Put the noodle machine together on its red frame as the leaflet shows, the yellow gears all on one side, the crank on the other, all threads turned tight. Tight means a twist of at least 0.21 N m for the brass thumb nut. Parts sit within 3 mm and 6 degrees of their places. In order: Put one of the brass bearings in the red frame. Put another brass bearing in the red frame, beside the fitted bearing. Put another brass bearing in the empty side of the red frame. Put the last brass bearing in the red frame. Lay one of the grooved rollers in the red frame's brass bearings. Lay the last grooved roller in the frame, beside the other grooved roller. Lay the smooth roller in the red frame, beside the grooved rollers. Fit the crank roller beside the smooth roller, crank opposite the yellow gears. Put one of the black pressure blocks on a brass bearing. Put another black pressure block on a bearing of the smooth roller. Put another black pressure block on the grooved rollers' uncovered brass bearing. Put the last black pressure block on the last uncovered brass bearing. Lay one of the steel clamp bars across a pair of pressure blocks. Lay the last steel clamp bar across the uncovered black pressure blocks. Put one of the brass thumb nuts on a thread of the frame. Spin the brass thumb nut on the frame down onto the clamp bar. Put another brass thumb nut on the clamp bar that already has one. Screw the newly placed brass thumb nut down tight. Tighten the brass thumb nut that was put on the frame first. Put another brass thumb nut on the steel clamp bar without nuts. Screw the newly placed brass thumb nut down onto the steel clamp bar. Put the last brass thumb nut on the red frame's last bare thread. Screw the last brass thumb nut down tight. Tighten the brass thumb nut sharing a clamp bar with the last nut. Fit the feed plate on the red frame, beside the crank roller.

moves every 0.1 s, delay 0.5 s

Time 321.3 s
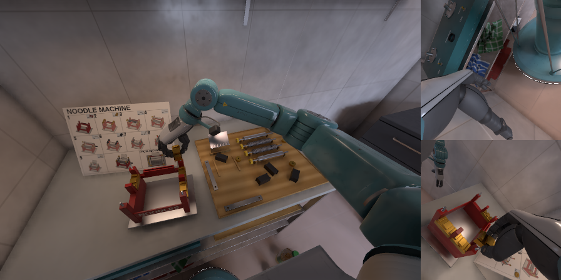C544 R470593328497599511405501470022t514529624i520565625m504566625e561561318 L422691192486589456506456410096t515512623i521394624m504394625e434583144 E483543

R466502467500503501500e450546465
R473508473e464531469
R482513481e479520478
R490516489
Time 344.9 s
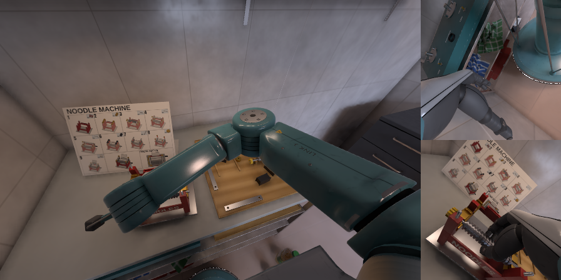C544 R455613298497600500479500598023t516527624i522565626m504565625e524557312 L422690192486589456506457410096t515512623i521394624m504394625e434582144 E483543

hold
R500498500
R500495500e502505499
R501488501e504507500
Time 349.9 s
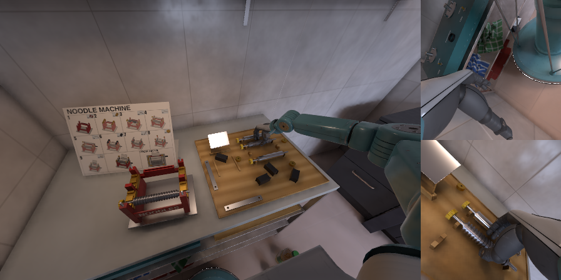C544 R563633383500600500470500595033t515523624i521571626m504571625e604559301 L422691192486589456506457410096t515512623i521394624m504394625e434583144 E483543

Rt500511500i500488500m500491501
Rt500511500i500490500m500491501
Rt500504498i500500499m500500499
Rt501515495i499494497m500498497
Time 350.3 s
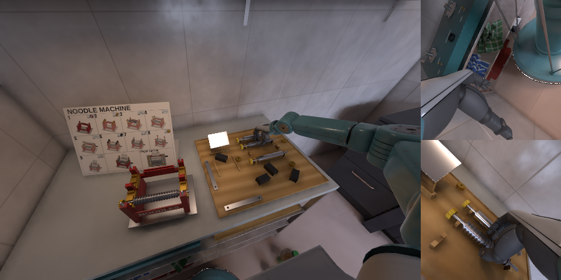C544 R563634384500600501470499596032t515523624i521571626m504568624e604560302 L422691192486589456506457410096t515512623i521394624m504394625e434583145 E483543

Rt503525490i499487494m500494495
Rt503526490i499484494m501492496
Rt503526490i500483493m501490496
Ri500483494
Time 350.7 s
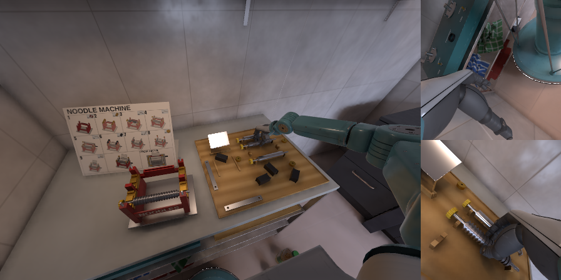C544 R563634384500600500470500595021t515527625i521563626m504563627e604560302 L422691192486589456506457410096t515512623i521394624m504394625e434583145 E483543

hold
Rm500490497
hold
hold
R499498500
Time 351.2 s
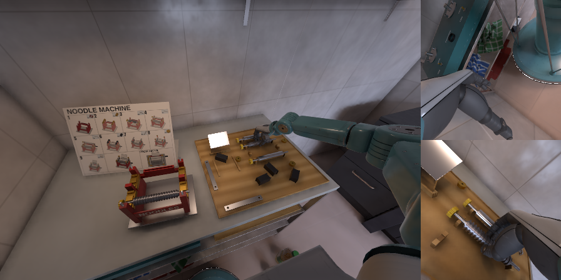C544 R563635383500600500470500595019t515530624i521564625m504564624e604560302 L422691192486589456506457410096t515512623i521394624m504394625e434583145 E483543

R499494500
R500486500
R499477500
R494467498e506485499
R489460497499500500500e505483499
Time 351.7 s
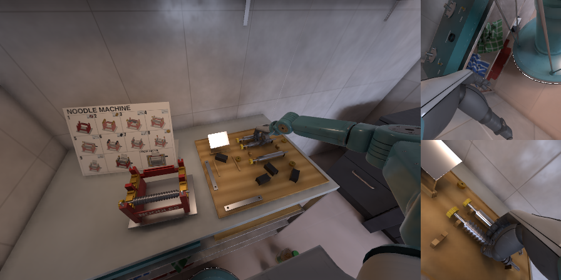C544 R563635383500600500470500596019t516530624i522564625m504564625e604560302 L422691192486589456506457410096t515512623i521394624m504394625e434583144 E483543

R481457494e502485501
R473459491498500500500e498486504
R465465488497500500500
R458473485496500500500
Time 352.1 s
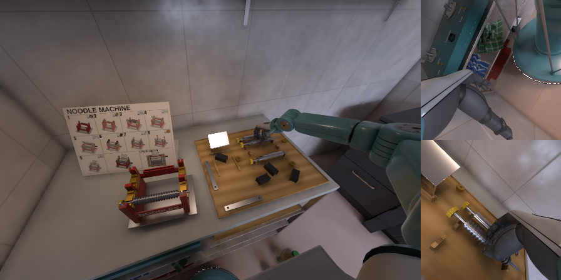C544 R563630383500600499470500595019t516530624i522564625m504564625e605558301 L422691192486589456506457410096t515512623i521394624m504394625e434583144 E483543

R453480482495500499500
R451486479494500499500
R450488478494500499500e474494518
R450489477493500499500e470493519
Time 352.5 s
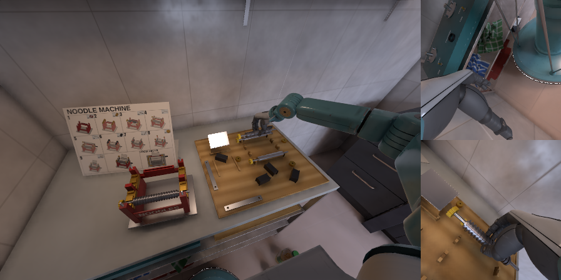C544 R555613381500600498470502595019t516530624i522564625m504564625e606551301 L422691192486589456506457410096t515512623i521394624m504394625e434583145 E483543

R451489476493500498500e468494518
R452490474492500498500e466495517
R453489473491501499500e465494515
R453489472491501499500e463494513
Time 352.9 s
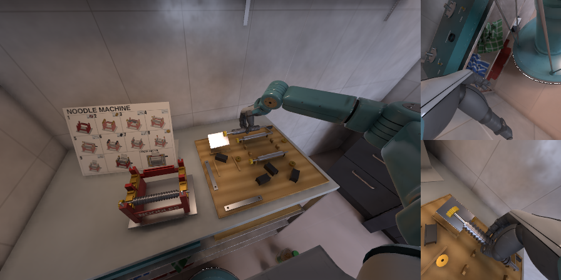C544 R536604373501600491471509595019t516530624i522564625m504564625e599549307 L422691192486589456506456410096t515512623i521394624m504394625e434583144 E483543

R454489471490500498500e459494512
R455490470489500498500m500489495e458494510
R456490468489501498500e459495507
R457490467489501498500e458495504
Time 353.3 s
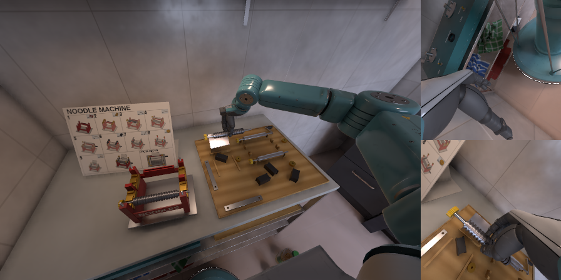C544 R515600362504598481471520594019t516530624i522564625m504564625e586547314 L422691192486589456506456410096t515512623i521394624m504394625e434583144 E483543

R458493466488501498500e457497502
R459495465487501498500e456499500
R460497464486501497500e458502496
R461499463486501497500e456504494
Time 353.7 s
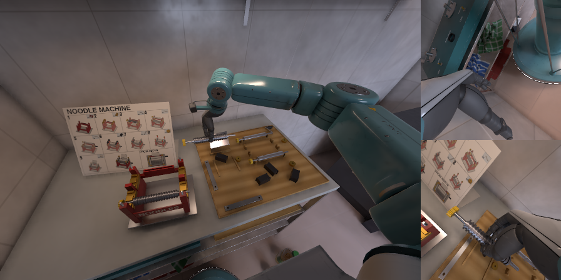C544 R495596349506594466473534590019t516530624i522564625m504564625e569544319 L422691192486589456506456410096t515512623i521394624m504394625e434583144 E483543

R462504461486501497500e458507491
R464507462485501498500e459509490
R468510466486501498500
R474515470489501498500e471510488
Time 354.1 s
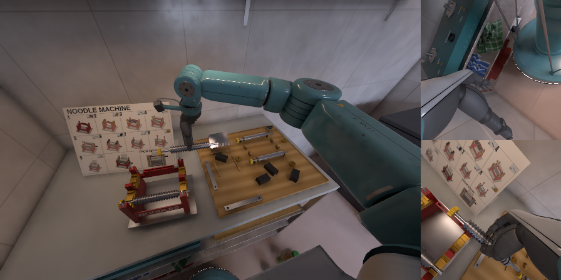C544 R477593333508586450476551583019t516530624i522564625m504564625e551543320 L422690192486589456506456410096t515512623i521394624m504394625e434583144 E483543

R482517479492501499500e480505491
R490517487495501499500e488505494
R496513495e495506497
R499508499e499505499
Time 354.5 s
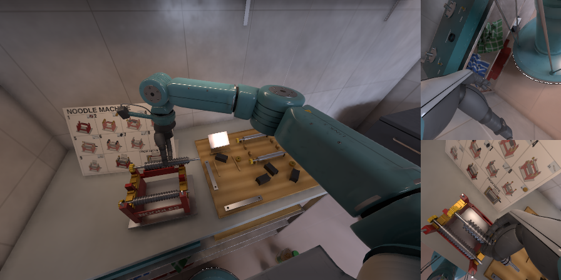C544 R461594316511573432480568570019t516530624i522564625m504564625e533546317 L422691192486589456506457410096t515512623i521394624m504394625e434583144 E483543

R500503500e500502500
Re500500501
hold
hold
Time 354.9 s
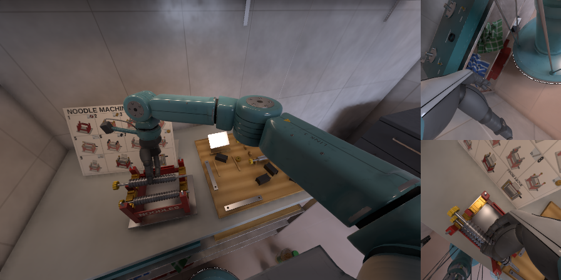C544 R453600307512563424482577561019t516530624i522564625m504564625e523550313 L422691192486589456506457410096t515512623i521394624m504394625e434583145 E483543

hold
hold
R500507500499499501500
R501514500499498501500
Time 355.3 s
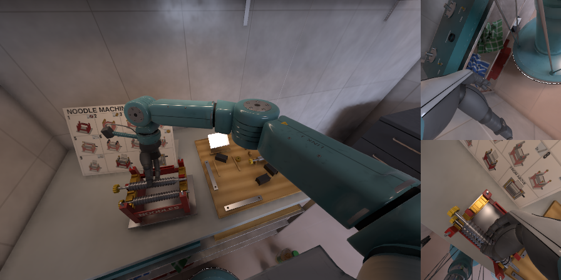C544 R452603306512563423483578561019t516530624i522564625m504564625e523551312 L422691192486589456506457410096t515512623i521394624m504394625e434583144 E483543

R501516500500499501500
R500514500
R500513500
R500510500
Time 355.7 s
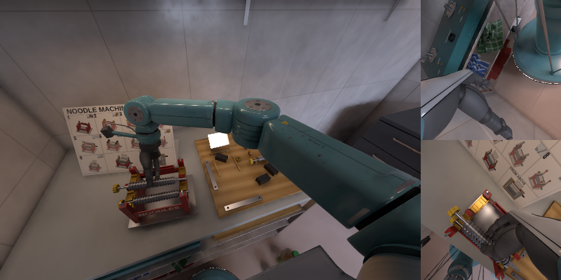C544 R452603306512563423482578561019t516530624i522564625m504564625e523551312 L422690192486589456506457410096t515512623i521394624m504394625e434582144 E483543

R501506500
R502502501
R502501501500500498500
R500501500501500496500
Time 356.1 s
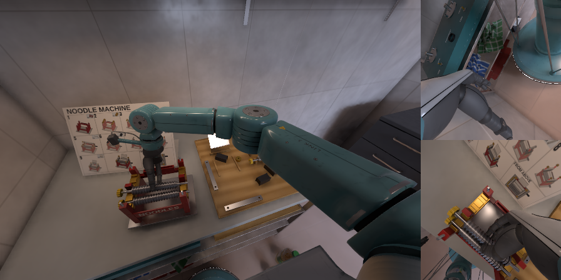C544 R453610306513563423481578560019t516530624i522564625m504564625e523554312 L422690192486589456506457410096t515512623i521394624m504394625e434582144 E483543

R498501499501500497500
R499501500501500498500
hold
R500500500
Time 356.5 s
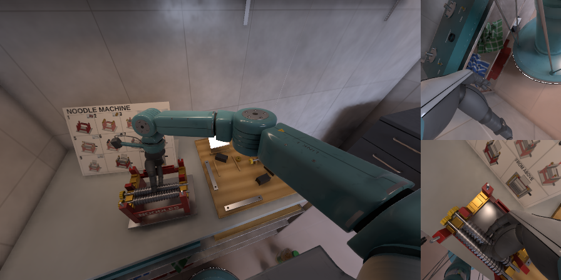C544 R453612306513563423481578560019t516530624i522564625m504564625e523556312 L422690192486589456506457410096t515512623i521394624m504394625e434582144 E483543

hold
hold
R500501500t500513497i499491498m501494498
Rt500501500i500499500m500499500
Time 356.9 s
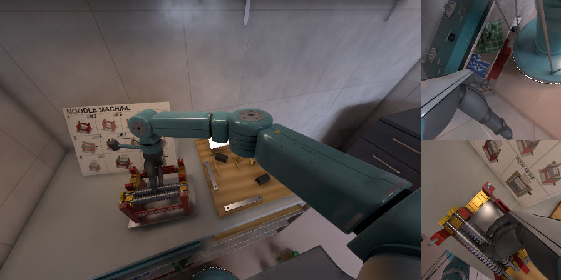C544 R453613306515563424484578561019t516530624i522564625m504564625e521556311 L422690192486589456506457410096t515512623i521394624m504394625e434583144 E483543

Rt500499500i500501500m500501500
Ri500502500m500502500
Rt500499500i500503500m500503500
Rt500498500i500503500m500503500
Rt500497499i500503500m500504500
hold
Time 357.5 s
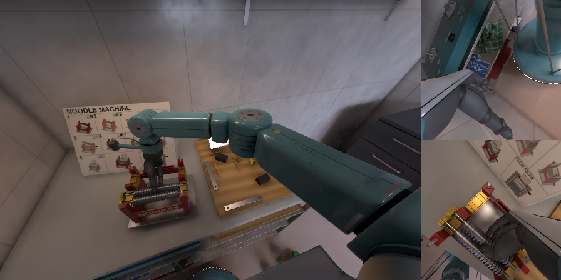C544 R453613306515563424484578561021t516528624i521564625m504564625e520556310 L422690192486589456506457410096t515512623i521394624m504394625e434583144 E483543

Rt500498500
hold
R500499501
R500498502
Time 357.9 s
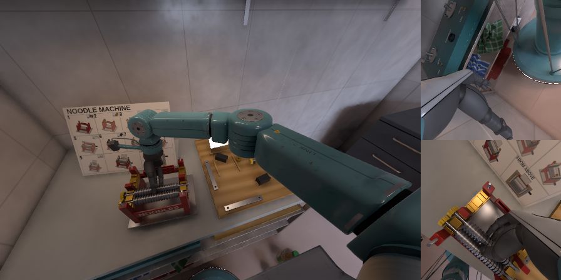C544 R453613306516563424484578561027t516526624i522568625m504567625e520556310 L422690192486589456506457410096t515512623i521394624m504394625e434583144 E483543

R499495505
R498490509
R499484512
R502477514m499502500
R509472514t500499500i500502500m499504500e507481506
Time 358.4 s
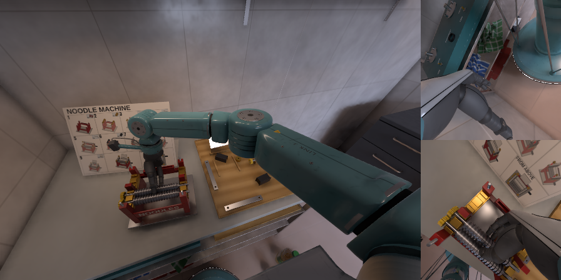C544 R453613306516563424484578561031t516523624i522569625m504570625e521556310 L422690192486589456506457410096t515512623i521394624m504394625e434583144 E483543

R519469512501499500500m500503500
R529470513503499500500t499499500m501501500
R537474515503500501500
R543482517504500501500
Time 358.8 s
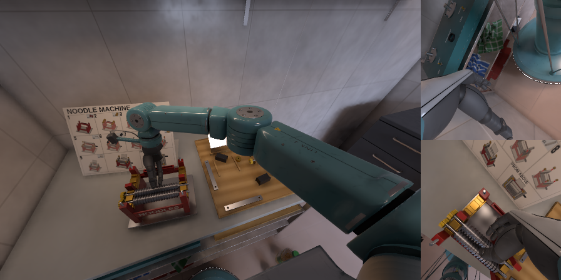C544 R453608309516563424485578561031t516523624i522569625m504569625e519554310 L422690192486589456506457410096t515512623i521394624m504394625e434583144 E483543

R546491518504499501500
R547500519505499501500
R548507519506500501500e548499505
R548511519507499501500e547499502
